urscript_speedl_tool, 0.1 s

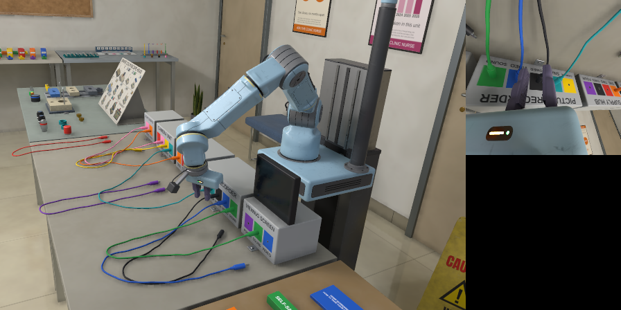R -64 551 1062, 11 97 23, -90 0 44, 24. Base. Camera 630, 2 37 93, 100 -7 0

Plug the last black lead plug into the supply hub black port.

speedl(in_tool([0.156, -0.159, -0.033, -0.07, 0.02, -0.29]), a=5)
rq_move(172)
set_base([0.000, 0.000, 0.00])
